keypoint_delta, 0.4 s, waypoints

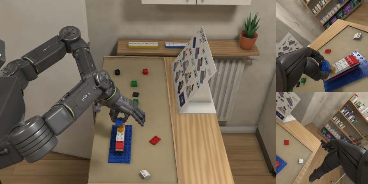R -25 841 870, 0 100 0, 100 0 0, 81, tips 13 -10 103, 18 89 104, 3 90 105, -11 90 102, -24 88 86. L -66 1031 1061, 0 100 1, -99 0 -11, 26, tips 11 -17 104, 20 -56 105, 5 -57 105, -9 -36 47, -18 -35 43. Base. Camera 1172, 1 64 77, 100 -1 0

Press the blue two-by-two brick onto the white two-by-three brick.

R500500500500500499500500499 L501529455515499502486499490t502483496i499510497m500508497r500500500l500500500 B500500500
